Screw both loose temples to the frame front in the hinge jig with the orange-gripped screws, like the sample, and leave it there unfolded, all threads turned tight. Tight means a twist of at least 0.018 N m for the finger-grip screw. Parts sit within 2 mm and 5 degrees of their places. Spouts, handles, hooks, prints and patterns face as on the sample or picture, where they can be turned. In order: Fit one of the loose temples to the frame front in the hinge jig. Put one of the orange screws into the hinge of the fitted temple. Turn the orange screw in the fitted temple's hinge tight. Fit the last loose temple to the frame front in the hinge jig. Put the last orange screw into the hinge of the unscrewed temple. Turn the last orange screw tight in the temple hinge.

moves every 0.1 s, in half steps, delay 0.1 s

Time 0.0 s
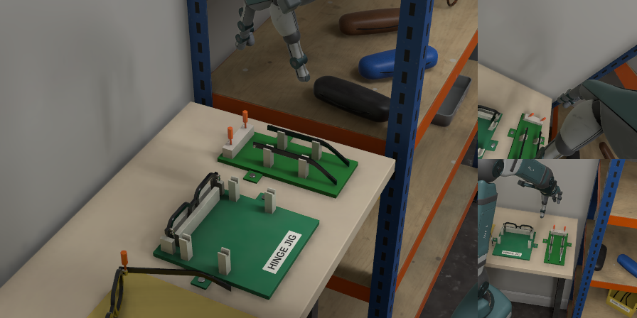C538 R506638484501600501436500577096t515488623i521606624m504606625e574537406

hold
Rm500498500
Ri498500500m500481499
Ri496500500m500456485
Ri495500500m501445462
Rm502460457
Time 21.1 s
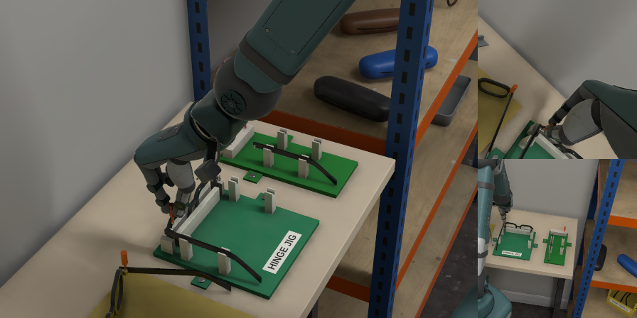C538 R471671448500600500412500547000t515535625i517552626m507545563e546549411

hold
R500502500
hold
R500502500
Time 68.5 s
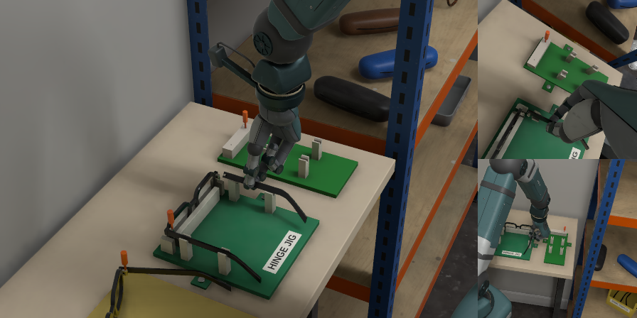C538 R498680470456580459553560560000t516541623i517555625m506545563e550555429

Rt500495500i500505500
Rt500492501i499506500m500498503
Ri499504500m500499503
Ri499502500m500499507
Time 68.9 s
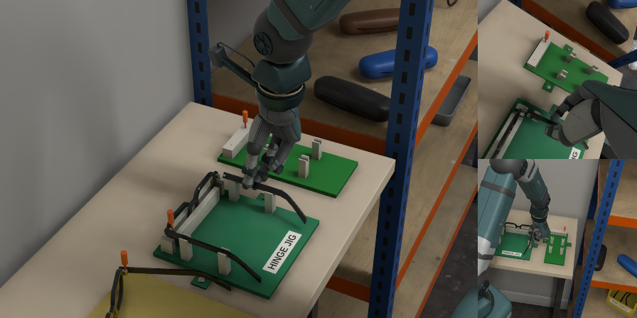C538 R499680470456580459553560560003t515534624i516561625m506544565e550555429

Rm500500505
R500498500
R499494497m500500502
R499492497m500500502
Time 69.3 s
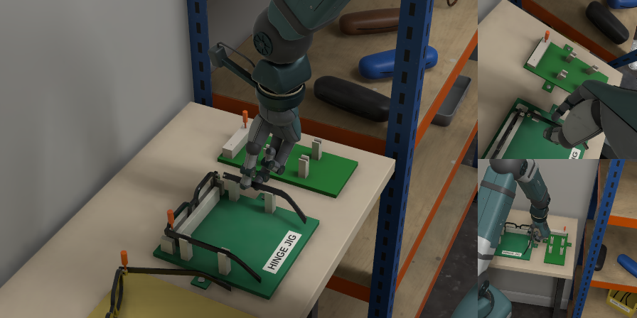C538 R498680470456580459553560560006t515532625i516562625m506544570e550555429

R499490497m500500502
R498490499m500500502
R498492499m500500502
Rm500500502
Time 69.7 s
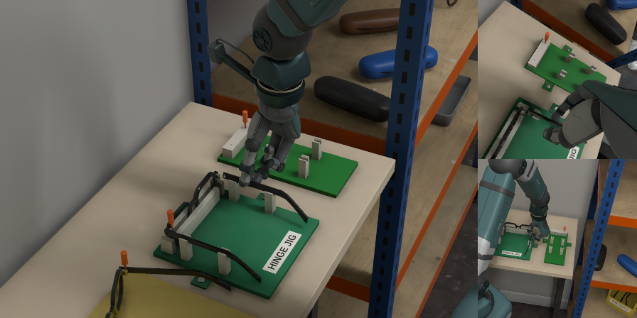C538 R498678469456580459553560560006t515532625i516562625m506543573e550554428

hold
hold
R505504504
R509508509500502500500
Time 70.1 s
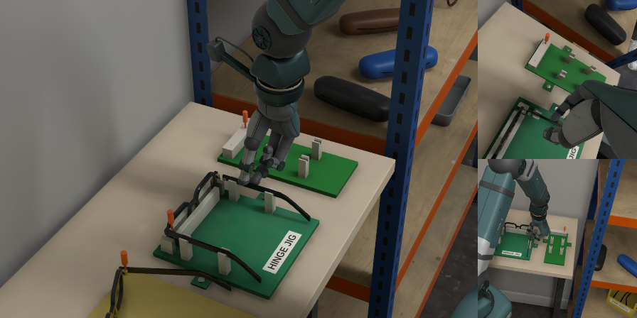C538 R498678470456580459553560560006t515532625i516562625m506543574e550554428

R512512512500504500500
R512514512500504500500
R504512511
R496508509
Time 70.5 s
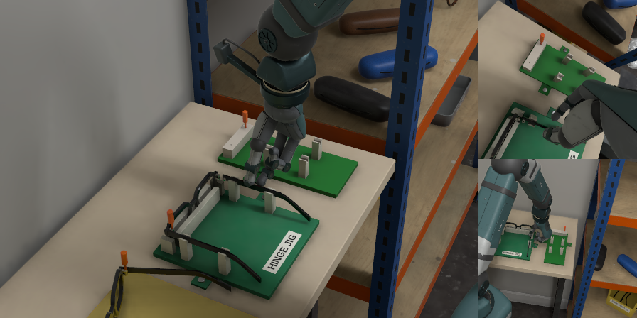C538 R500681472455580460554560559007t515531625i516562625m506543574e550556430

R490502508
R488500508
R488502508500498500500
R491502505
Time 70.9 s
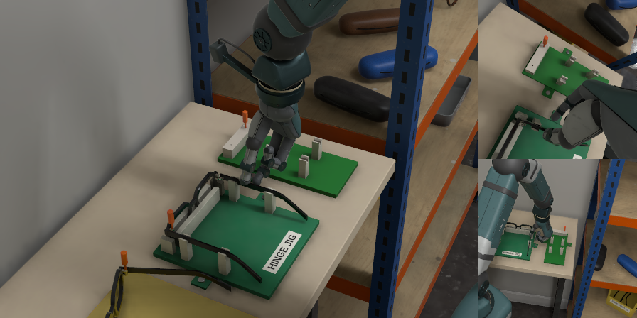C538 R498681474456580460554560559008t514530625i516562625m506543574e549557431

R495502502
hold
Rt502502499
hold
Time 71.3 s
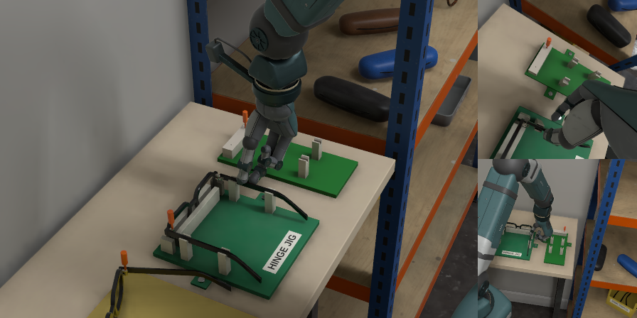C538 R497681474456580459553560560007t514530625i516562625m506543574e549557431

hold
R500494500
R499486502t502502500
R499474502
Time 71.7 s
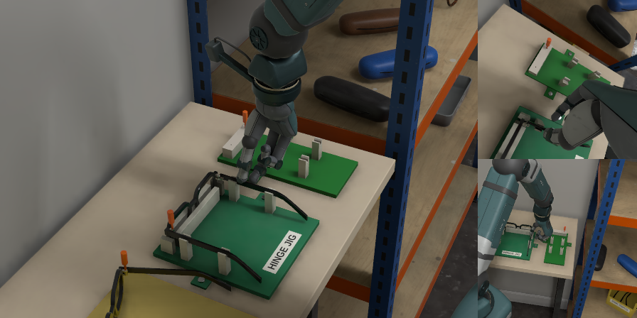C538 R497680474456580459553560560006t516532624i516562625m506543574e549557430

R498464499t500499500
R489464495502500501500
R478472490502498501500
R464484488503498503500
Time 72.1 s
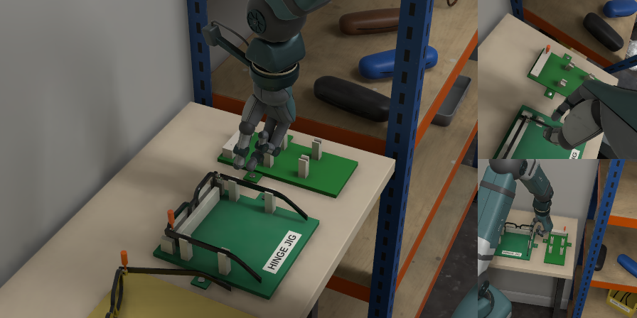C538 R495673473455580460553560560007t516531624i516562625m506543574e551554427

R455494484503496503500
R449500481503496503500
R447502480503496503500
R455504484503498503500
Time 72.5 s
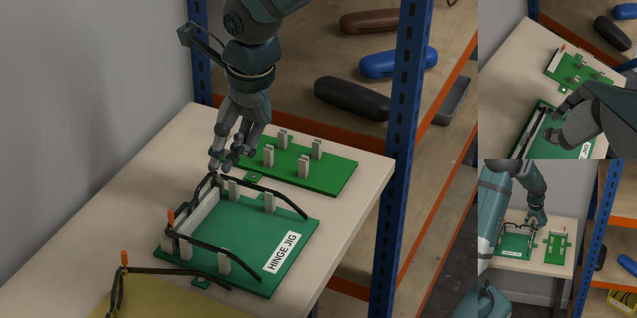C538 R486673470455580460550560562007t516531624i516562625m506543574e548555426

R465506486503498503500
R480510491
R491510496
R496506498
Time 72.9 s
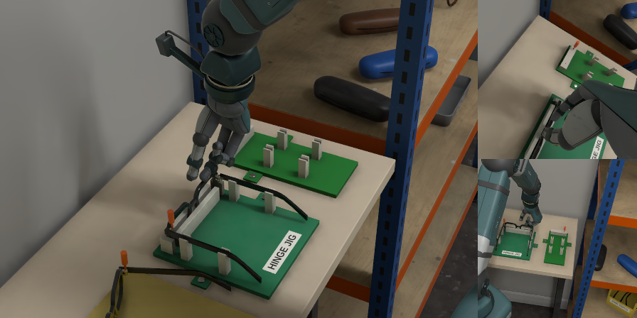C538 R480674467453579461548560564006t516531624i516561625m506543574e544557425

R498506499i499502501
Ri499503501
Ri498505501
R500502500500500500500
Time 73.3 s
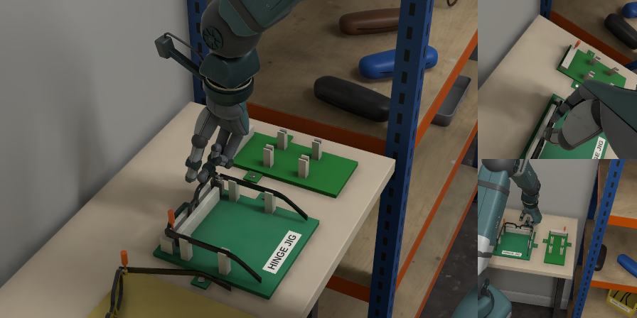C538 R480675467453579461548560564005t516531624i516559624m506543574e544557425

Ri498507502
hold
R501500498i498508502
R503496499
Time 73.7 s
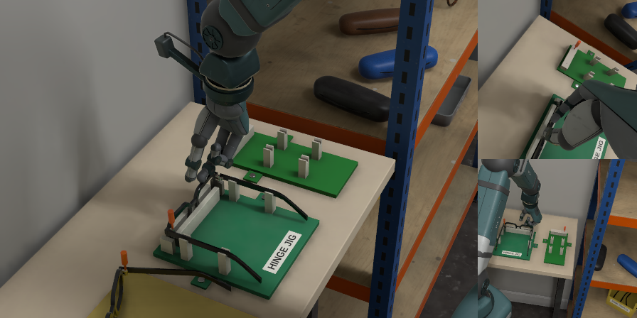C538 R480674467453579461548560564005t516531624i516560625m506543574e544557425

R512492503i498509502
R525488507499502497500
R541490512497504497500i499506501
R552496515497504497500i499502500
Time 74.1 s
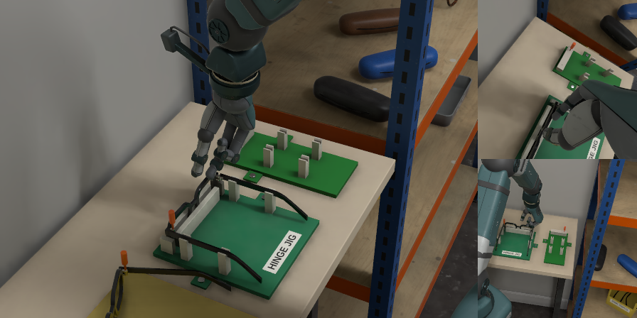C538 R484672469454579461550560563009t516531624i514567627m506543574e547555425

R561500517497504497500i500496499
R561502517495504496500t499500501i501495499
R551510514495502496500
R537518510497502497500
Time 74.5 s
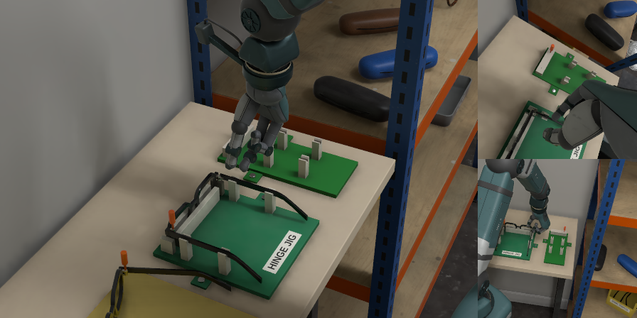C538 R496673472455580460553560560008t515531625i515563626m506543574e551553427

R521528507
R510532502
R504528502
R502518501
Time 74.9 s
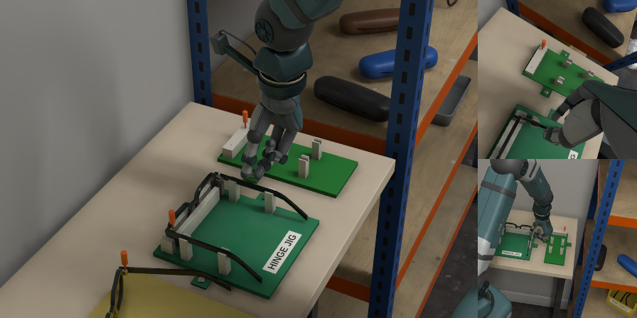C538 R499678473455580460554560559007t515531625i515563626m506543574e551555429

R500508500
hold
R500500500
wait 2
R500502500
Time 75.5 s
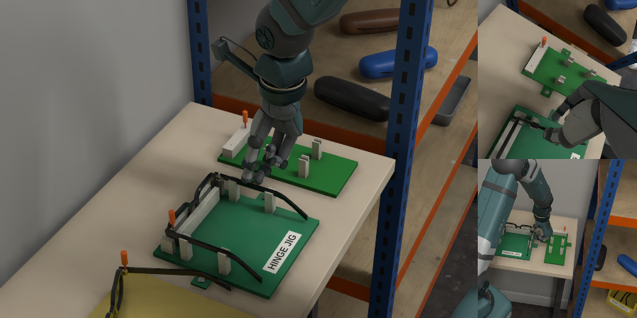C538 R499680473455580460554560559007t515531625i515563626m506543574e550556430

R500504500
R499508502
R497508503
R494506504
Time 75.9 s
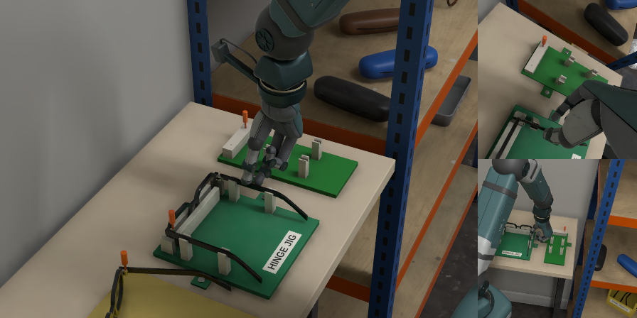C538 R499681473455580460554560559008t515530625i515563626m506543574e550556430

R491504505t501501499
R491502505
R491502505t502502499
Rt502503500
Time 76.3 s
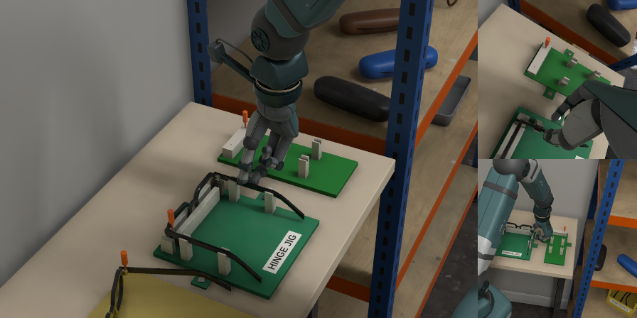C538 R498681474455580460554560559009t514530624i515563626m506543574e549557431

Rt502503500
hold
hold
R500498500500498500500t502501499i499502499
R500492500502494501500i500502499
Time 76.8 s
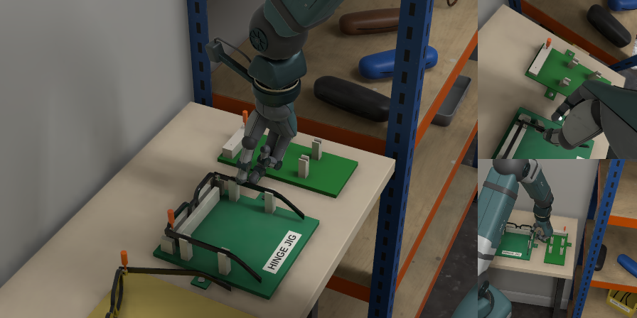C538 R497681474455580460553560560008t515530624i515563626m506543574e549557431

R498484504504488502500t502500500
R499476506505484502500t500499500
R500472515509476504500t499498501
R499474522513470506500
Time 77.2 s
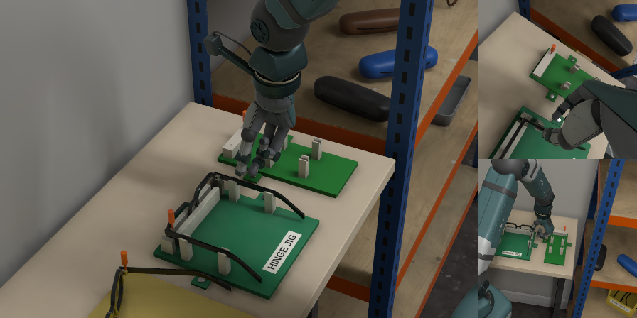C538 R497677476459581458544558568009t516530624i516565625m506543574e551555430

R498482528515468507500
R498490532515468505500
R499494537515466505500
R499494537516466503500
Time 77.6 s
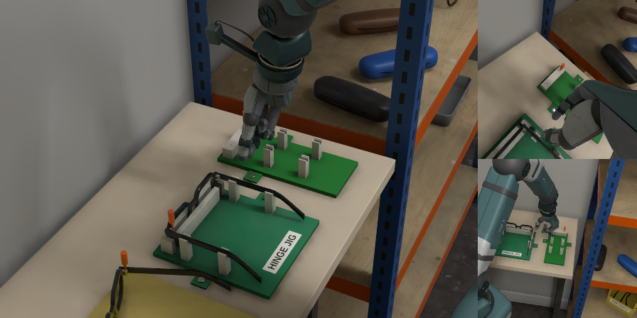C538 R497674482466584457524552582010t515529625i516565625m506543574e553555431

R499492535518468504500
R498492534519468502500
R498494534520468500500
R498496534518468499500
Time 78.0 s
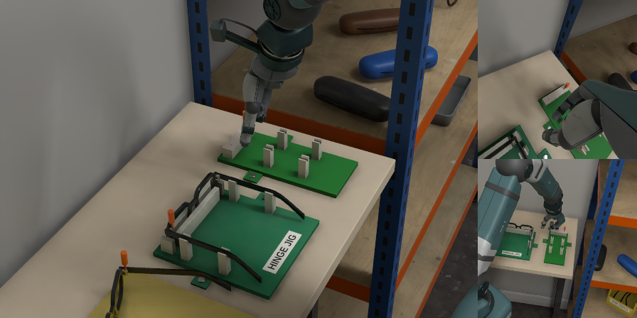C538 R497673490474589461502540591010t515529625i516565625m506543574e553555432

R499494535519468498500
R498494534521468498500
R498494532521468498500
R499494530521470497500
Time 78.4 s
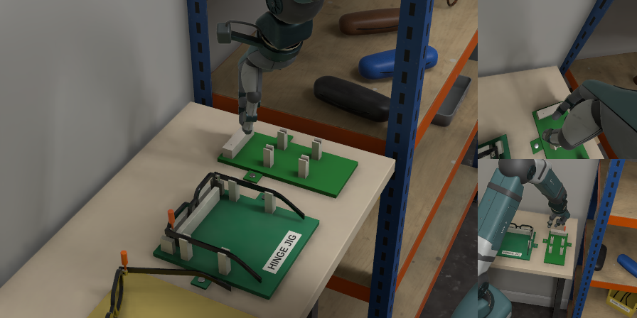C538 R497672497484594469481527594010t515529625i516565625m506543574e554557434

R498494532521470497500
R498494532522470495500
R498494532520470494500
R497496530521470492500
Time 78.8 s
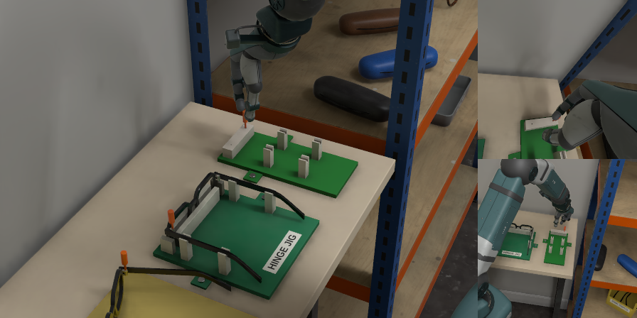C538 R497671504493598482461514591010t515529625i516565625m506543574e554557435

R498500528523472493500
R498504523523472493500
R499508517519476493500
R499512513516480494500
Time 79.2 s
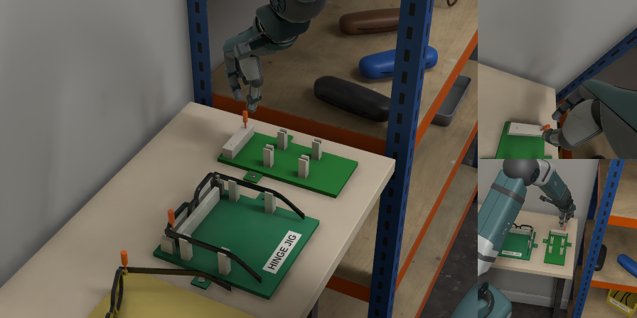C538 R496671510500600496444503583010t515529625i516565625m506543574e553559437

R501514507511486496500
R501514503508492497500
R500508500
hold
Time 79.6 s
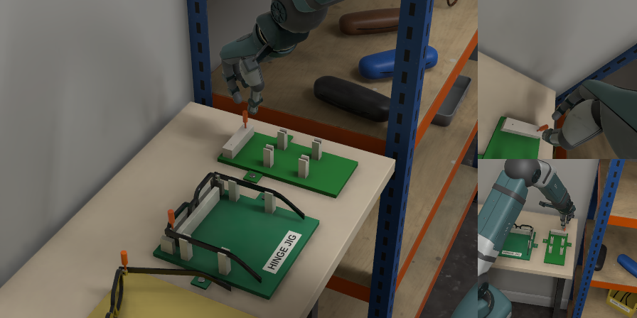C538 R497674511503600502438500579010t515529625i516565625m506543574e553560438

R500500500500500500500
hold
R500500500
R500504500
R500512500
R500520500
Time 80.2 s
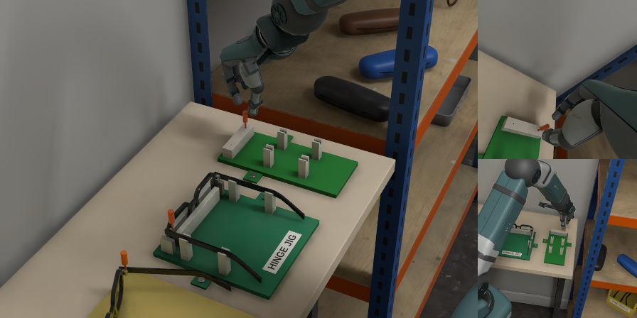C538 R496675511503600502438500579010t515529625i516565625m506543574e552561438

R500524500
R500518500
R500510500
R500504500
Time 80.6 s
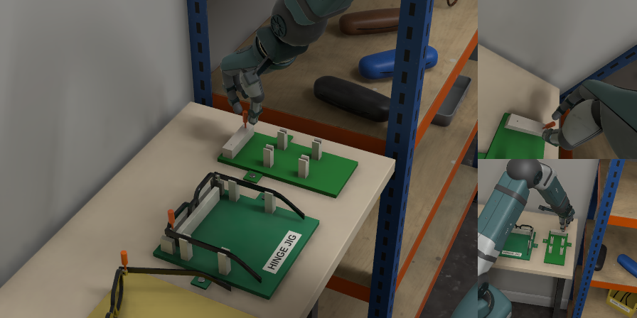C538 R496679511503600502438500579010t515529625i516565625m506543574e551562440

hold
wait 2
Rt500506500i500497501
hold
Rt500506499i500496500
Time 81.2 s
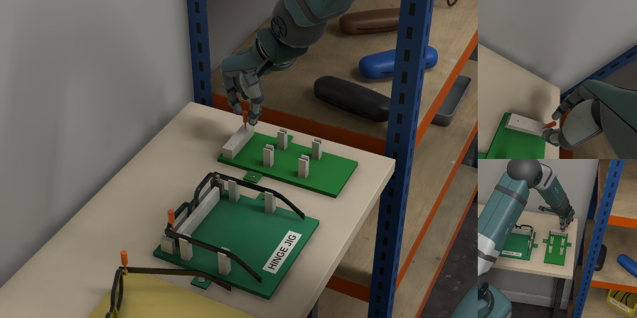C538 R496679511503600502438500579009t515530625i516564625m506543574e551563440

Rt500506500i501493500
Rt500505500
Rt500504500i501494500
Rt500501499i500497499
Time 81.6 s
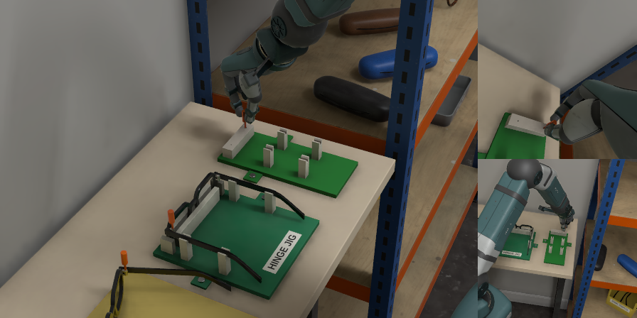C538 R496679511503600502438500579000t515538625i516558626m506543574e551563440

Rt500505498i500494498m500500499
Rt501510496i501490496m500500497
Rt501512496i502489496
Rm500500497
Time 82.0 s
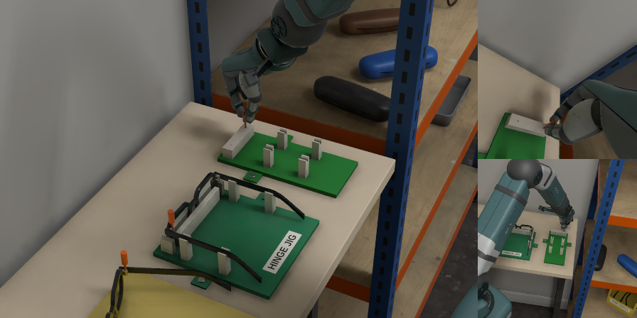C538 R496679511503600502438500579000t515538624i516556626m506544572e551563440

R500496500m500500497
R500490500m500500497
R500480500m500500497
R500470496
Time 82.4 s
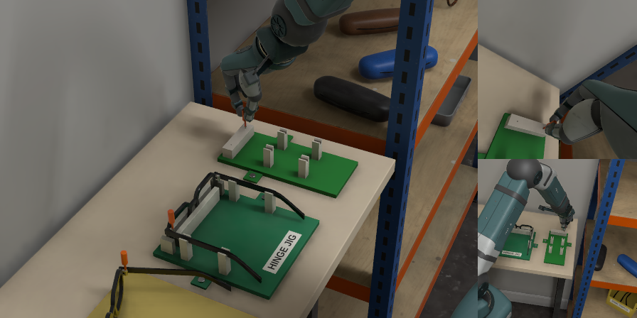C538 R496678511503600502438500579000t515538624i516556626m506544569e552562439

R498460490m500500497
R494460475500498500500
R486462458500494500500m500500497
R481472436497492501500
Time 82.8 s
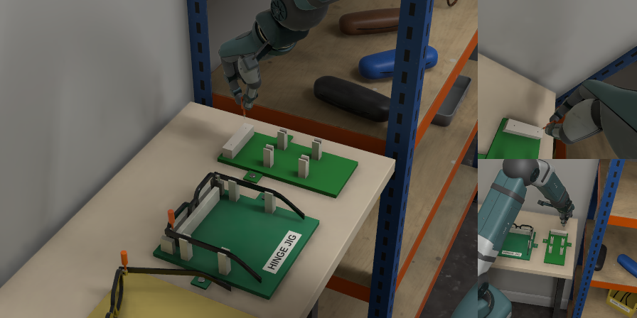C538 R496670507502600502437499578000t515538624i516556626m506544566e554556434

R476484417497490501500
R471494405497488501500m500501498
R470498403497486501500
R473502411497488501500
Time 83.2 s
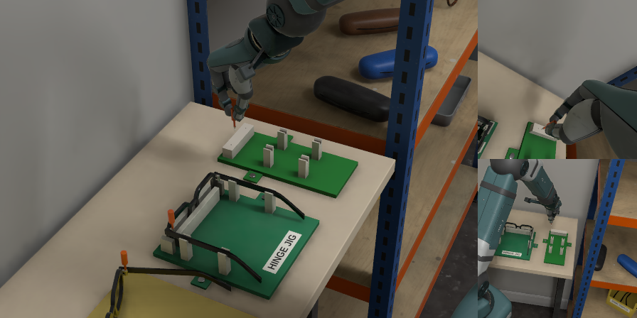C538 R491667490501600501431500573000t515538624i516556626m506544563e554551425

R477508426499490502500
R481514445499492502500
R487518466
R493516481498498499500
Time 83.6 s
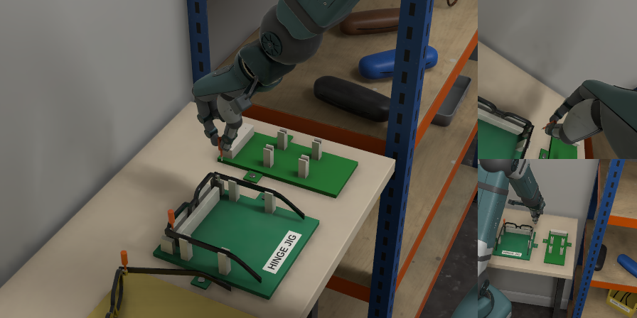C538 R487669477500600501426499567000t515538624i516556626m506545563e552550421

R497510492
R499504497500500500500
R498502499
hold
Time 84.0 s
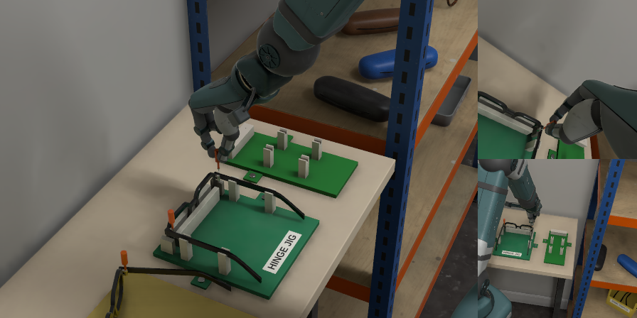C538 R486671475500600500426500567000t515538624i516556626m506545563e552550421

hold
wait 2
R502502501
R502504501
R500504500
